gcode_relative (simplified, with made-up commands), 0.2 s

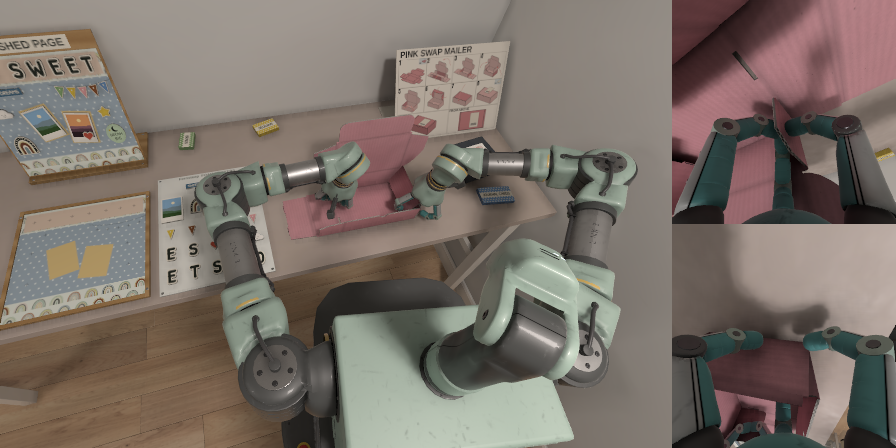R 506 -162 23, 17 9 -98, -92 36 -13, 55, tips 0 -34 135, 27 16 133, -37 20 140. L 542 69 32, 29 4 -96, -17 99 -1, 0, tips 0 9 131, 4 -6 132, -6 -6 132. Base. Camera -26 175 822, 52 -11 -85, -10 -99 7

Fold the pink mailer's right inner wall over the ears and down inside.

T1 G91 G1 X0.2 Y-1.7 Z0.0 A0.4 B0.1 C-0.3 S51.5
T1 M100 (thumb) 0.0 1.0 -1.2
T2 G91 G1 X0.0 Y0.0 Z0.0 A0.0 B0.0 C0.0 S10.9
